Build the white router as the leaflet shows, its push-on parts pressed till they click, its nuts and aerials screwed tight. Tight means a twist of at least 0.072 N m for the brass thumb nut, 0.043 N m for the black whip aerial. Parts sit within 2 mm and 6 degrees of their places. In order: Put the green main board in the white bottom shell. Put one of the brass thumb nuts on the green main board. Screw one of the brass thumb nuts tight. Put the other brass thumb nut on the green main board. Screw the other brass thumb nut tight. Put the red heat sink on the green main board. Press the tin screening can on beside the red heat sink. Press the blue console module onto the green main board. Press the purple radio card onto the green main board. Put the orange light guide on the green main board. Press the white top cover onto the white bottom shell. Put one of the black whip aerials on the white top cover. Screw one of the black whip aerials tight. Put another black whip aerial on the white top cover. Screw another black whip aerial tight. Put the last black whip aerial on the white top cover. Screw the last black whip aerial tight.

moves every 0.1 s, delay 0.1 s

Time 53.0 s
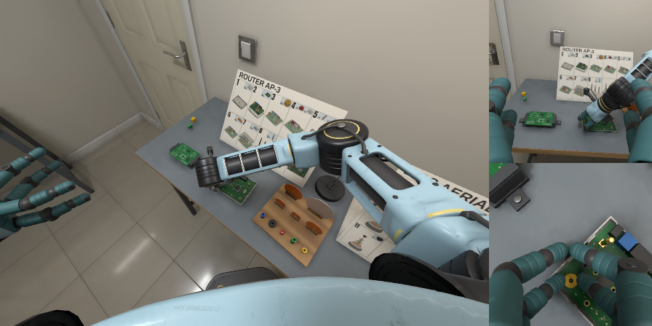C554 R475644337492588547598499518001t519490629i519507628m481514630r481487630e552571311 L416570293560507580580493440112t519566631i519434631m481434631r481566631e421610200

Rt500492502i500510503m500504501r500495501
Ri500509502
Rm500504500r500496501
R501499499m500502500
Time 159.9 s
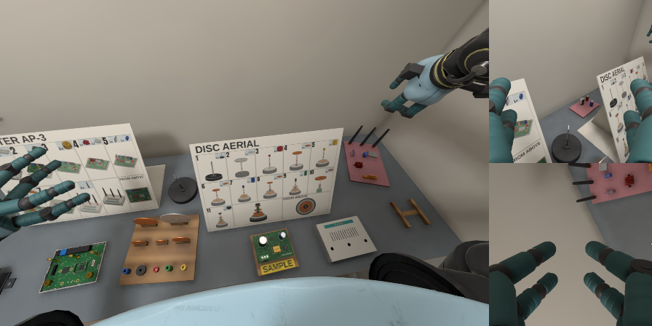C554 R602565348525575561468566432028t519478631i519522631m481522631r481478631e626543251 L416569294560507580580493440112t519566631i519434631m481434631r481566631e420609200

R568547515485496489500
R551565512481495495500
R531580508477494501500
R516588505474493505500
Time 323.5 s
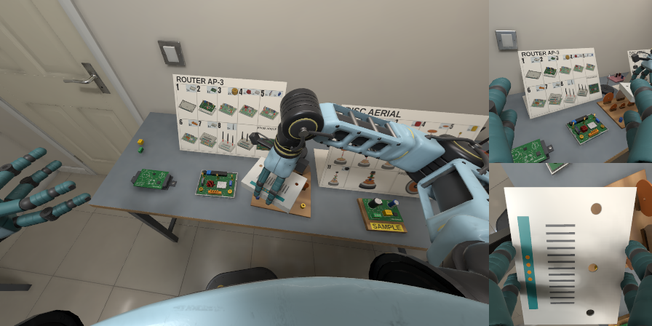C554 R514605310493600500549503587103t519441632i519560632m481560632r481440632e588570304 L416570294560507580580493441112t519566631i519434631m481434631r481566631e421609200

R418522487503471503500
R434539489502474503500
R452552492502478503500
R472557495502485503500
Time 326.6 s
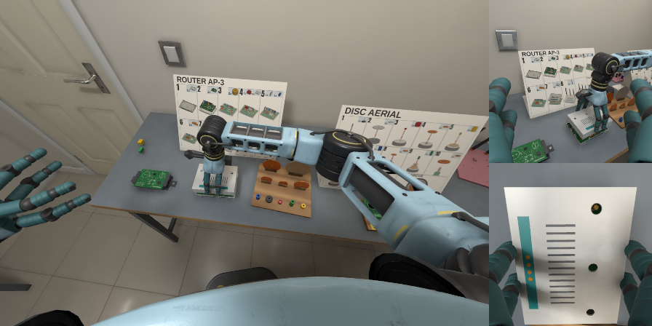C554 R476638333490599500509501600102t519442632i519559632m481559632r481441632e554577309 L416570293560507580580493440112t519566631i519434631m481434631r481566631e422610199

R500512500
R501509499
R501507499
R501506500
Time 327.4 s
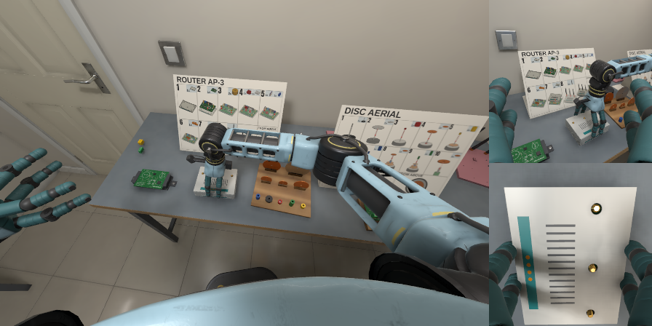C554 R475643334489599501509500600102t519442632i519559632m481559632r481441632e553579308 L416570293560507580580493440112t519566631i519434631m481434631r481566631e421610200

R501508499
R501510499
R502512499
R502514499
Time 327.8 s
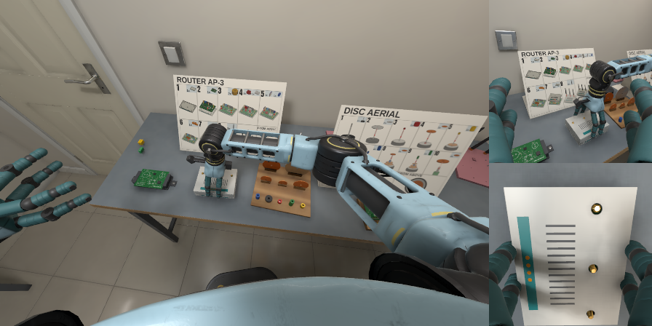C554 R475644334489599502509499600102t519442632i519560632m481560632r481441632e552579309 L416570294560507580580493440112t519566631i519434631m481434631r481566631e421610200

R502515499
hold
R501513500
R501507500
R501500500
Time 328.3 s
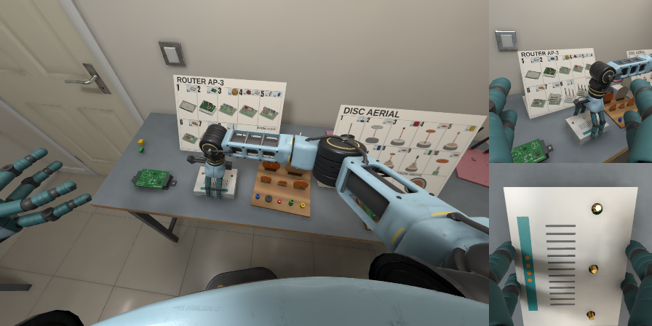C554 R475644335489599502509499600102t519442632i519560632m481560632r481441632e552579309 L416570294560507580580493440112t519566631i519434631m481434631r481566631e421610201

R501497500
R501496500
hold
R501497499
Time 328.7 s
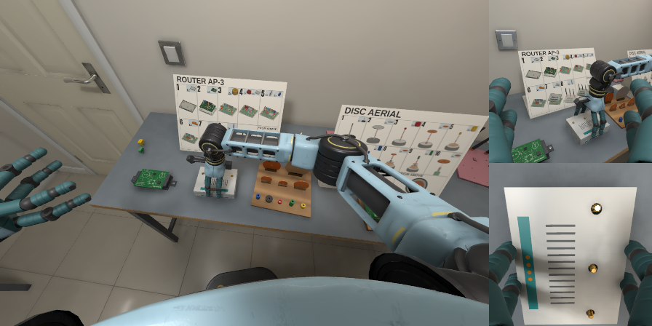C554 R475643334490599501509500600102t519442632i519559632m481559632r481441632e553579308 L416570294560507580580493440112t519566631i519434631m481434631r481566631e421610200

hold
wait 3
R501500499
R501501499
R501503499
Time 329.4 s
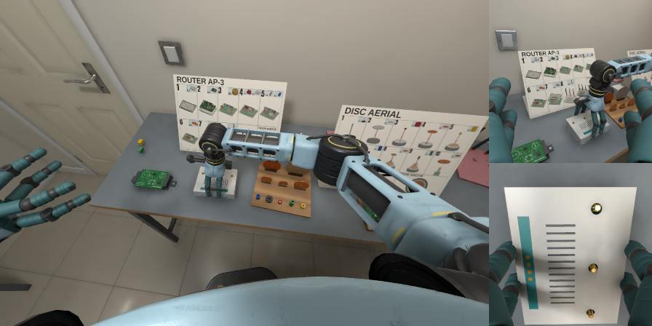C554 R475643334490599501509500600102t519442632i519559632m481559632r481441632e553579308 L416570293560507580580493440112t519566631i519434631m481434631r481566631e421610199

R501504499
R502506499
R502508500
R502510500
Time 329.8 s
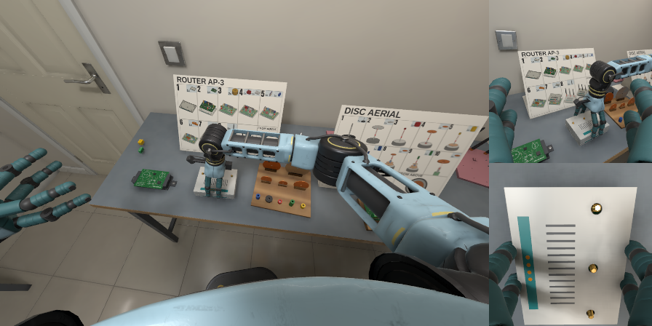C554 R475644334489599502509499600102t519442632i519559632m481560632r481441632e553579308 L416570294560507580580493440112t519566631i519434631m481434631r481566631e421610200

R501512500e497508496
R502513500
R502515500
R502517500
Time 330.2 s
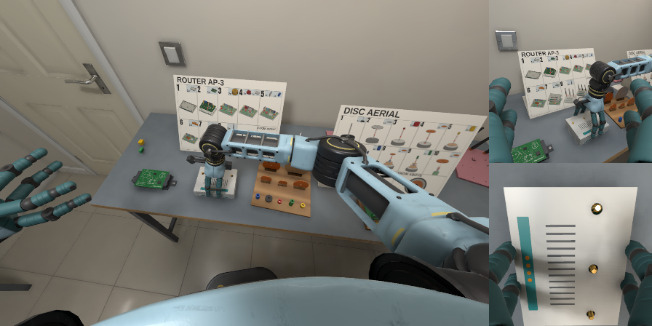C554 R475644335489599502509499600102t519442632i519560632m481560632r481441632e552580309 L416570294560507580580493440112t519566631i519434631m481434631r481566631e421610201

R502519500
hold
R502517500
R502509500
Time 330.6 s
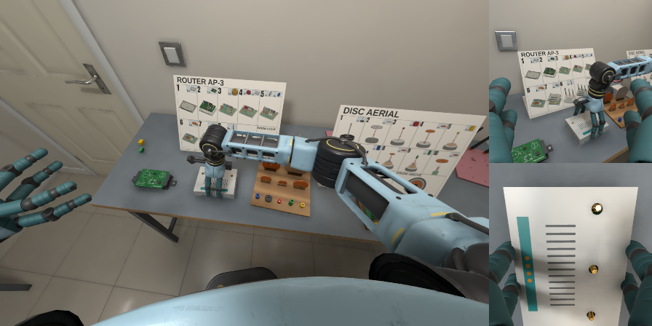C554 R475644335489599502509499600102t519442632i519560632m481560632r481441632e552580309 L416570294560507580580494440112t519566631i519434631m481434631r481566631e421610201

R502500500m500447498
R502497500
R502496500
hold
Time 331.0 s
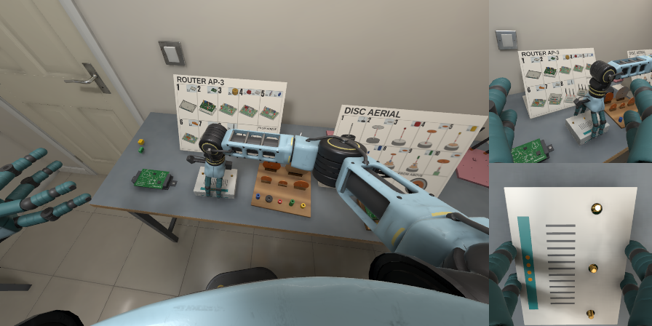C554 R475643334490599502509499600102t519442632i519559632m481560632r481441632e553579308 L416570294560507580580493440112t519566631i519434631m481434631r481566631e421610200

hold
hold
hold
hold
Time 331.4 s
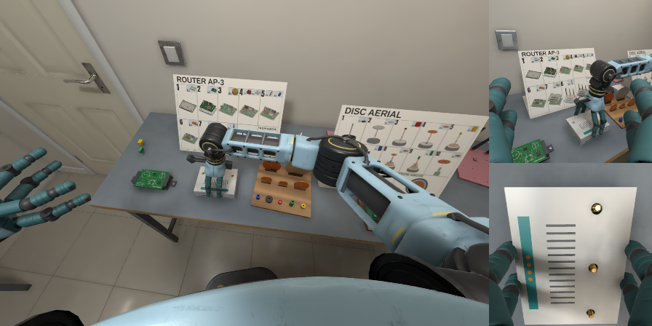C554 R475643334490599501509500600102t519442632i519560632m481560632r481441632e553579308 L416570293560507580580493440112t519566631i519434631m481434631r481566631e421610199

hold
R501500499
R501501499t500525502i500460501m500460501r500540501
Rt500508502i500487503m500487503r500513503
Rt500499500i500501500m500501500r500499500
Rt500497500i500503500m500503500r500497500
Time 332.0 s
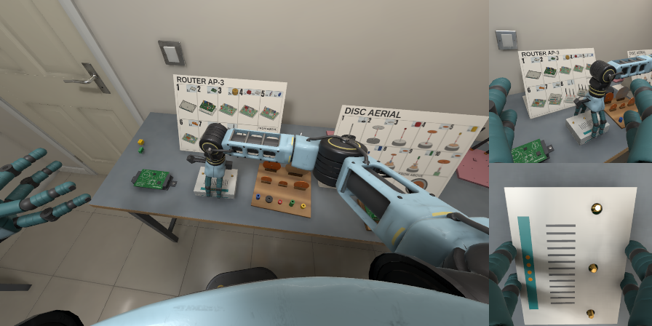C554 R475643334490599501509500600103t519441632i519560632m481561632r481440632e553579308 L416570293560507580580493440112t519566631i519434631m481434631r481566631e421610199

Rt500496500i500503500m500503500r500497500
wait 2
Rr500499500
R501497499t500499500i500501500m500501500r500498500
R501485499500501500500t500498500
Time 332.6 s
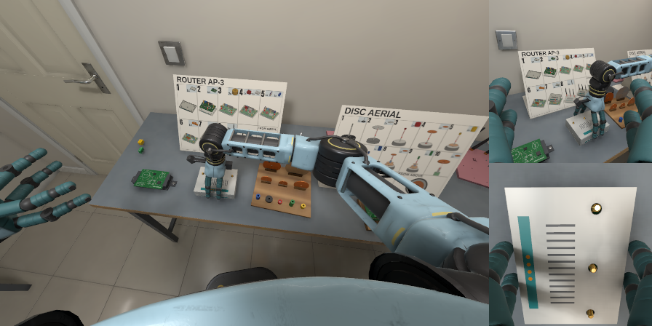C554 R475643334490599501509500600112t519436632i519564632m481564631r481436632e553579308 L416570293560507580580493440112t519566631i519434631m481434631r481566631e421610199

R504469499502502500500t500504500i500495500m500495500r500505500
R517452501507505502500t500511500i500489500m500489500r500511500
R533441502513509505500t500510499m500489499
R550439503517514508500t500509499i500490499m500490499r500510499
